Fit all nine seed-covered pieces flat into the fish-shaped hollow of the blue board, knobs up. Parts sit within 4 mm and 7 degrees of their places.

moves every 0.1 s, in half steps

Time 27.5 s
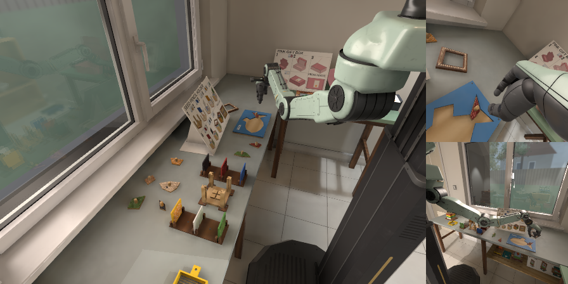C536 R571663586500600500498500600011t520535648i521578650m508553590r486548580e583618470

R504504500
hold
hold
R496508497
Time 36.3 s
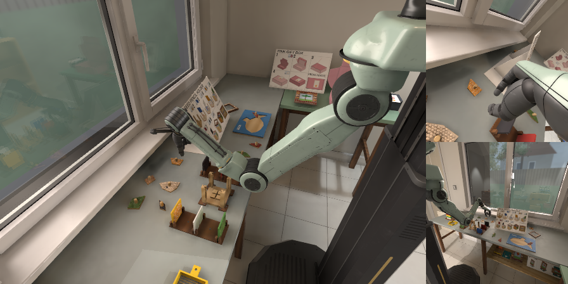C536 R460662456501600501503499600012t519534649i521578651m508552589r486548580e533648402

R401510449498512501500
R405512456499512503500
R415514465499512503500
R423516471499510503500
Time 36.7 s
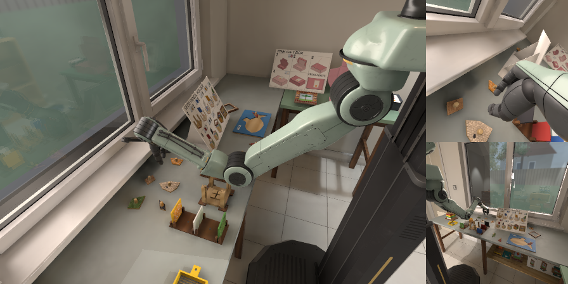C536 R439664446501600500513500599012t519534649i521578651m508552589r486548580e518637398

R439518481499508503500
R457520487501508502500
R474518494
R486516499498502501500
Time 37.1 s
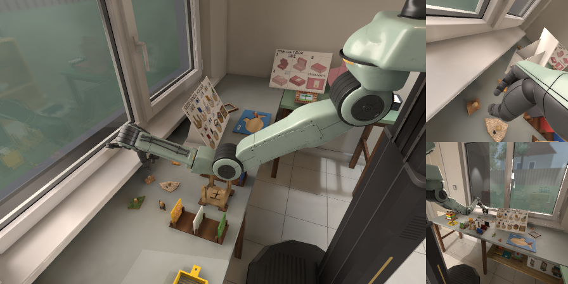C536 R428669443501600501519499598012t519534649i521578651m508552589r486548580e510628397

R494510501
hold
R500500500
hold
hold
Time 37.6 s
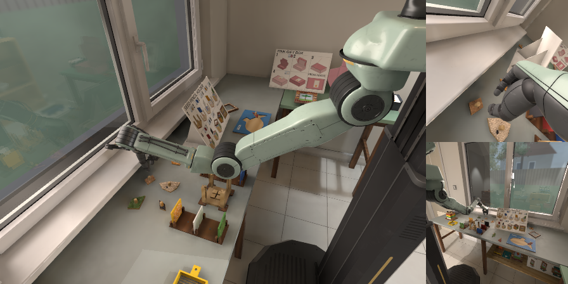C536 R428670443500600500519500598012t519534649i521578651m508552589r486548580e509627397

R496508502
R492522502
R485540501501500502500
R480554502
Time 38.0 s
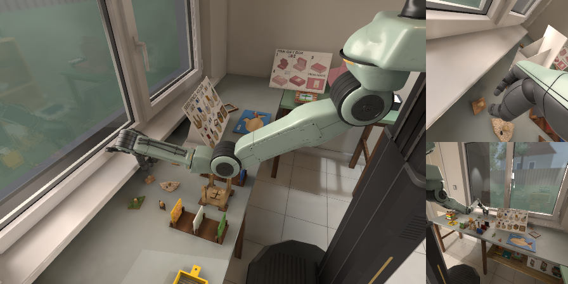C536 R426675443500600500519500598012t519534649i521578651m508552589r486548580e508626397

R487556500
R494550501
R498536501
R500520500
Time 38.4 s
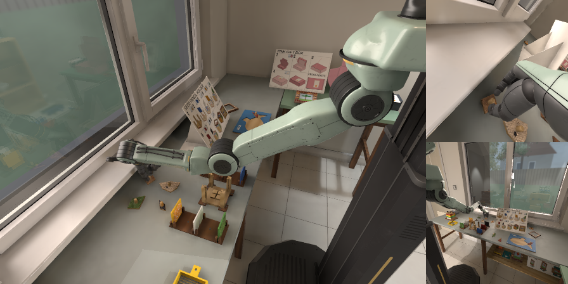C536 R424686443500600500519500598012t519534649i521578651m508552589r486548580e507623398

R500510500
hold
hold
hold
Rt500503500i500495500
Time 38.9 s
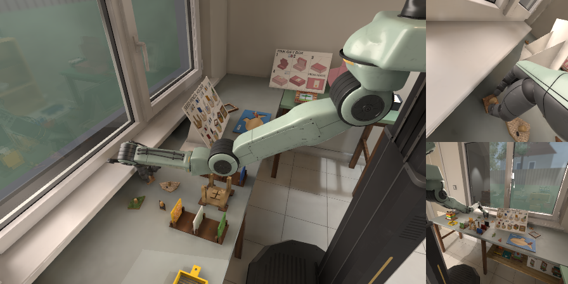C536 R424687443500600500519500598012t519534649i521578651m508552589r486548580e507624398

Rt500505500i500493500
Rt500505500i500493500
Rt500505500i501492500
Rt500505500i501493500
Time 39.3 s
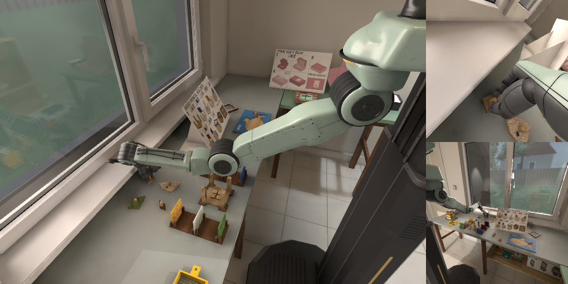C536 R424687443500600500519500598003t519539649i521571651m508552589r486548580e507624398

Rt500505500i501492499
Rt500503499i501495498
Rt501504498i501494497m500500497r500501497
R500498500i501495498m500500496r500500496
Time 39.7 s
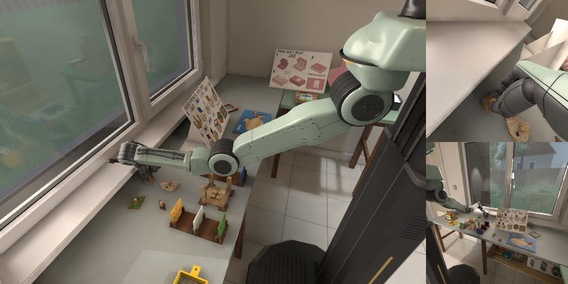C536 R424687443500600500519500598001t519540649i522568651m508552589r486548579e507624398

R500488500
R502476499m500500497r500500497
R508460502500498500500
R518452504500496500500
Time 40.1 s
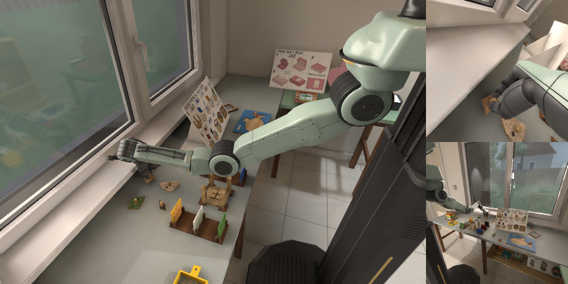C536 R424682443500600500519500598001t519540648i522568651m508552584r486549575e508625397

R532454508499492498500
R542456511499490498500m500500499r500501499
R552458515500490500500
R557462517500488500500
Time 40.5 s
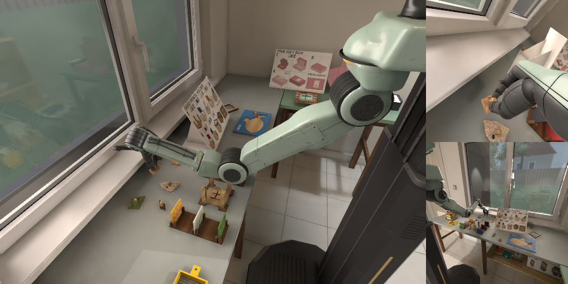C536 R433671446499600500512500599001t519540648i522568651m508552583r486550574e516635398

R566464521499488498500
R575462529499486498500
R584462536501486497500
R592466543501486497500
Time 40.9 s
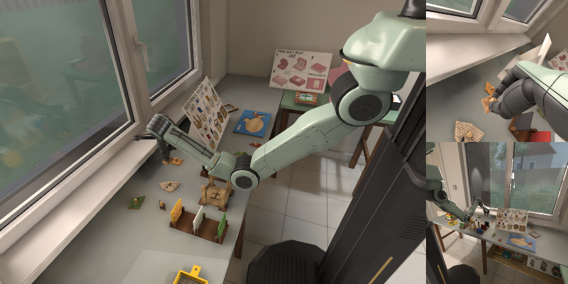C536 R449663452499600500502500600001t519540648i522568651m508552583r486550573e528645400

R600468550499486498500
R603472560499488498500
R603476567499490498500
R600480571501492497500
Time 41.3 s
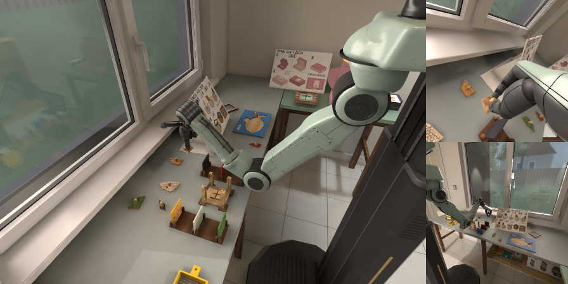C536 R471656464499600500492500600001t519540648i522568651m508552583r486550573e540652406

R600484575501494497500
R596490580499496498500
R592494584500498500500
R587496589
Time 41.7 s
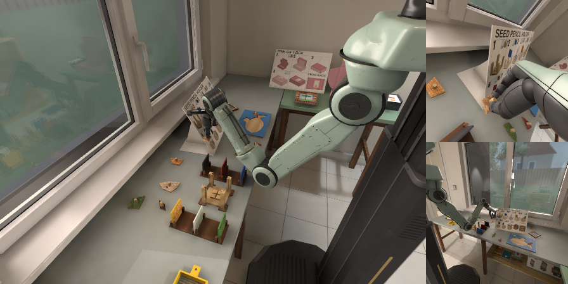C536 R493654482499600500488500599001t519540648i522568651m508552583r486550573e551655413

R586500590
R582504592501502497500
R578508597502506499500
R574512598502508499500
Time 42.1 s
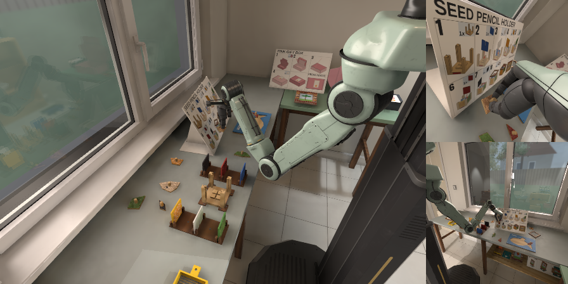C536 R511655502500600499490501599001t519540648i522568651m508552583r486550573e559654423

R572514602502508499500
R568516604503508501500
R566520603503510501500
R561522603502512499500
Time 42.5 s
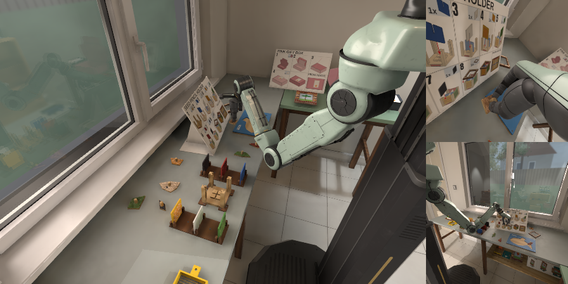C536 R527658525500600499496501600001t519540648i522568651m508552583r486550573e564651433

R559526604502512499500
R555530605503514501500
R552532604503514501500
R548534601504514500500
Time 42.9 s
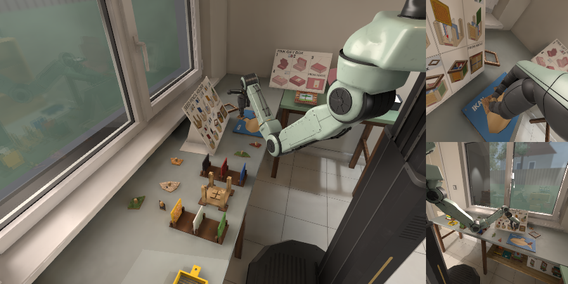C536 R540665548500600498506502600001t519540648i522568651m508552583r486550573e568644445

R544536597504514500500
R535538586504512500500
R531540574504510500500
R522542552503508501500
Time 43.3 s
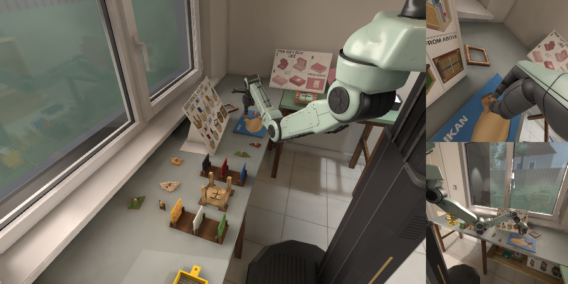C536 R549674568500600499515501599001t519540648i522568651m508552583r486550573e570634456

R511540533503506501500
R500532513
R496522502
R495512498
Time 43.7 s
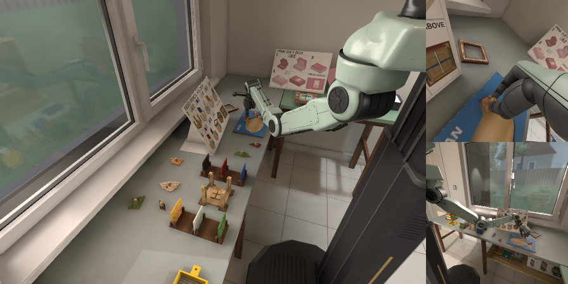C536 R551681572499600499517501599001t519540648i522568651m508552583r486550573e571632459

R497504499502500499500
R498500501502500499500
hold
hold
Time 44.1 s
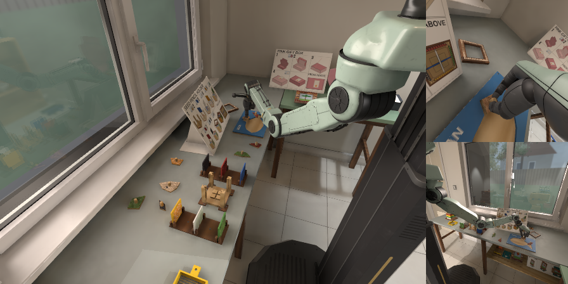C536 R550681572500600500517500599001t519540648i522568651m508552583r486550573e571632458

R501504502
R502508504
R501508502
R499506498
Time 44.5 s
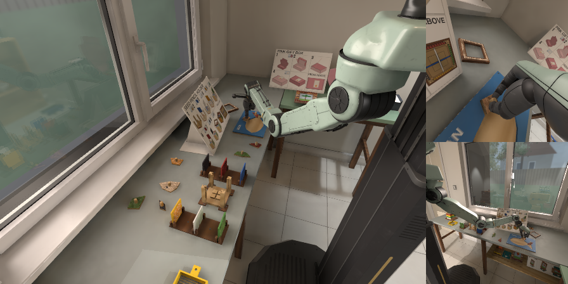C536 R551683573500600500517500599001t519540648i522568651m508552583r486550573e571632459

R498506496
R497504499
R498504501
R500504500
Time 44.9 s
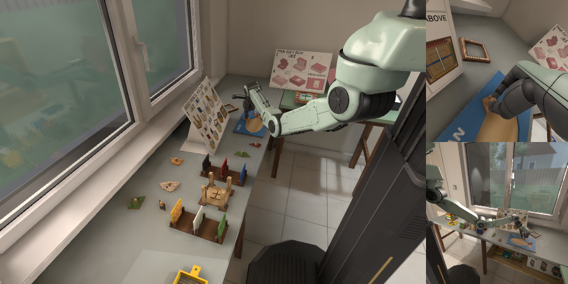C536 R550684573500600500517500599001t519540648i522568651m508552583r486550573e570632459

R500506500
R500506500
hold
hold
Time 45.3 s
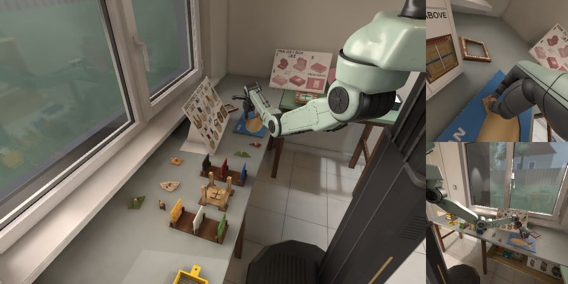C536 R550685573500600500517500599001t519540648i522568651m508552583r486550573e571632459

R500500500t502504499i500496499m500500499
hold
Rt501503499i500497499
Rt500501500i500499500m500500501
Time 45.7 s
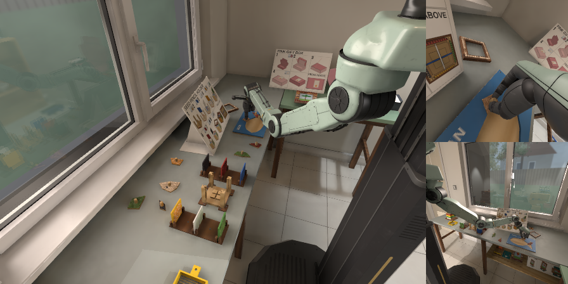C536 R550685573500600500517500599001t520540648i522568651m508552582r486550573e571632459

Rt499500500i500501500
R500500500t500499500
Ri500501500
Rt500499500i500501500
Rt500497500i500503500
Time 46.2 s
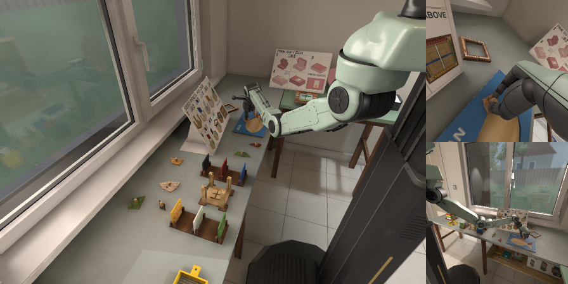C536 R550685573500600500517500599004t519538649i521570651m508553583r486550573e571632459

Rt500494500i499508499m500500502r500499502
Rt500494500i499508499m500500503r500499504
Rt500497500r500499505
Rt501500500m500500503
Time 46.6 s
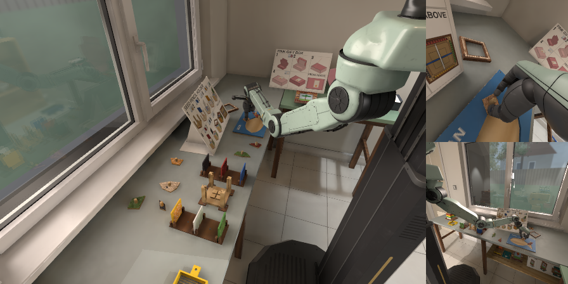C536 R550685573500600500517500599013t519532649i521577650m508553586r486549578e571632459

Rt501502500m499500503r500500502
R500498500t500502500r500500501
R500490500m500500502r500500501
R499476498m500500501
R498458492500496500500
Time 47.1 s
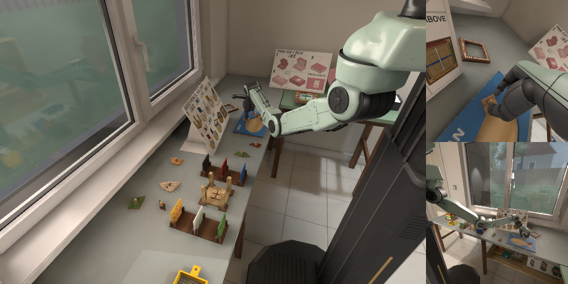C536 R550683573500600500517500598012t519534649i521578650m508552589r486549579e571632459

R497448481500490500500
R494452460500480500500
R490464440497470499500
R487474425497460499500
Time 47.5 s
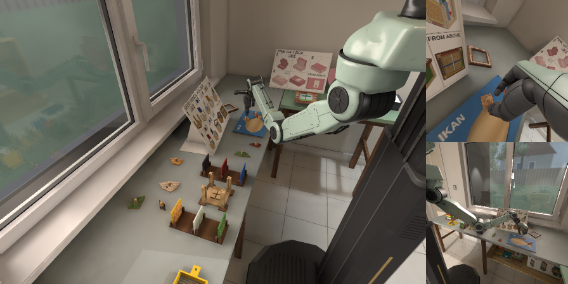C536 R549672564500600501503499600011t519535649i521578650m508552589r486549580e572638453

R485482415498454501500
R485490406498452501500
R484492404498450501500
R482496405497450499500
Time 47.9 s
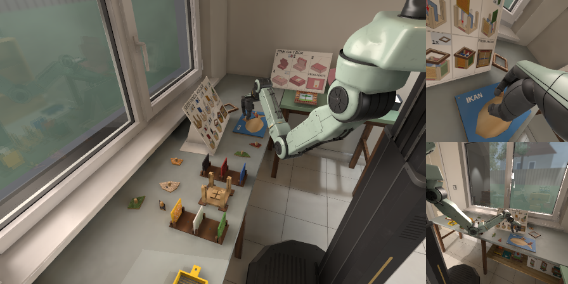C536 R545669545500600502467498595011t519535649i521578650m508552589r486549580e577649441

R482500405496450500500
R483504402496448500500
R483504402496448500500
R483506402496448502500
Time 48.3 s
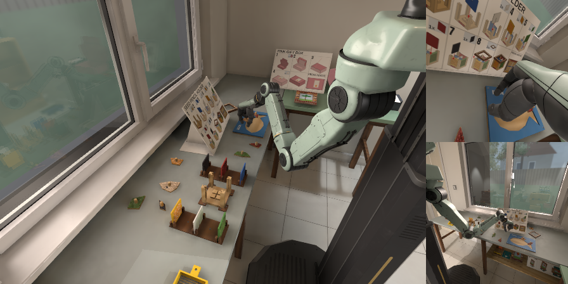C536 R541669524501600501434499575011t519535649i521578650m508552589r486549580e580655430

R482508400496448502500
R483514402496450500500
R482518405497450499500
R483522411497454499500
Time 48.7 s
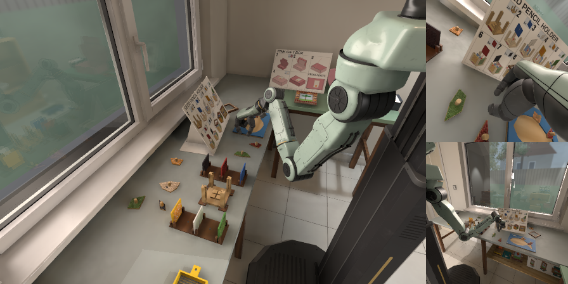C536 R537672502500600502411500545011t519535649i521578650m508552589r486549580e582660421

R486526421496458500500
R489536438496466500500
R492546456498476501500
R496548475498488501500
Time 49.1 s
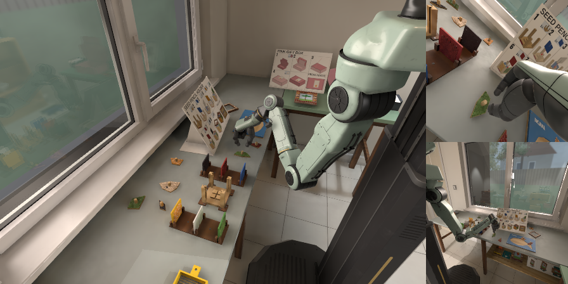C536 R535679488500600501402500521011t519535649i521578650m508552589r486549580e583663413

R499544489
R499532498
R500520500
R500510500
